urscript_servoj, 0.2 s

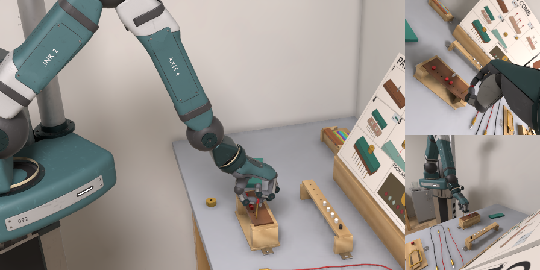R joints -61 38 123 -18 0, 294 446 99, 0 0 -100, 49 87 0, 0, tips 18 36 105, 19 55 107, 7 45 64. Torso joints 751. Base. Camera 1064 -379 837, -67 59 -44, 68 73 -6
servoj([-1.0574, 0.6592, 2.1447, -0.3082, 0.0006])
rq_move(255)
set_thumb([0.018, 0.036, 0.105])
set_index([0.019, 0.055, 0.107])
set_middle([0.007, 0.045, 0.064])
set_torso([0.751])
set_base([0.000, 0.000, 0.0000])

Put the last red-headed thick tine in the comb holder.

servoj([-1.0584, 0.6656, 2.1435, -0.3138, 0.0012])
set_thumb([0.018, 0.038, 0.104])
set_index([0.019, 0.053, 0.106])
set_base([0.000, 0.000, 0.0001])
